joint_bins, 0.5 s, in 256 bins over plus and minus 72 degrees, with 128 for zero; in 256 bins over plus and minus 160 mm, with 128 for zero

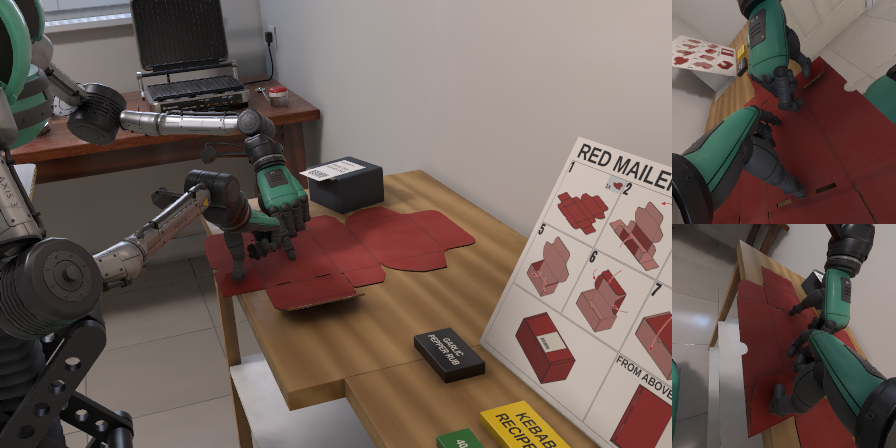R joints 14 30 -46 111 32 -54 -6, 379 -5 10, 5 5 -100, 58 81 7, 30, tips 16 16 107, 16 78 107, 6 44 74, -10 40 66, -22 39 60. L joints 34 32 -46 88 73 -64 -59, 454 74 13, 7 -1 -100, -5 100 -2, 72, tips 12 14 122, 15 -103 125, 6 -43 73, -10 -41 65, -21 -39 59. Torso joints 304. Base. Camera 199 -1184 543, 25 90 -36, 95 -30 -8

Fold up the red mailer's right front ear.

129 147 140 142 149 124 124 78 129 128 128 128 128 128 128 128 128 128 128 128 128 128 128 128 128 128 128 128 128 128 149 128 128 128 128 128 128 128 128 128 128 128 128 128 128 128 128 128 128 128
